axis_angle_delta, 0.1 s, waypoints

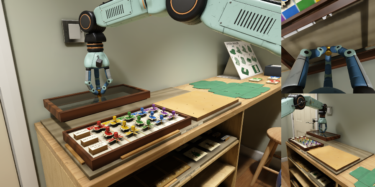R 622 216 108, -1 0 -100, 79 61 -1, 11, tips 0 -13 146, 12 7 146, -12 7 146. Base. Camera -35 561 291, 74 -62 -27, -65 -76 -3

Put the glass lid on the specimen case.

position: -0.9 0.0 2.0; gripper: 2.1; thumb: 0.0 2.5 -1.6; index: -3.0 -1.8 -2.5; middle: 3.1 -1.8 -2.5
base: 0.0 0.0 0.0
